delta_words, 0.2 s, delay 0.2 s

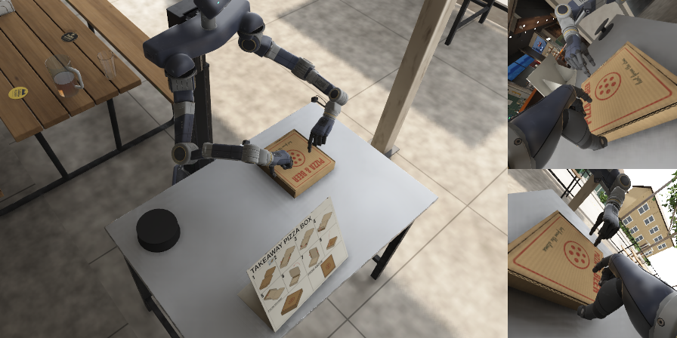R 178 1455 1148, 29 96 -3, 81 -23 55, 52, tips 15 1 124, 15 92 125, 6 44 74, -10 40 66, -21 39 60. L 332 1455 1285, -1 96 -28, 63 22 74, 53, tips 15 -1 124, 16 -94 125, 6 -44 74, -10 -40 66, -21 -40 60. Base. Camera 2389, 3 79 62, 100 -4 0

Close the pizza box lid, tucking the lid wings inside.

R left 40 up 79 near 1 tipnear 1 cw 1 tipleft 2 open 5t500497500i499504500m500500500r500500500l500501500 L right 7 up 79 away 39 tipaway 2 ccw 1 tipright 2 open 5t500505500i499497500m500500500r500500499l500500500
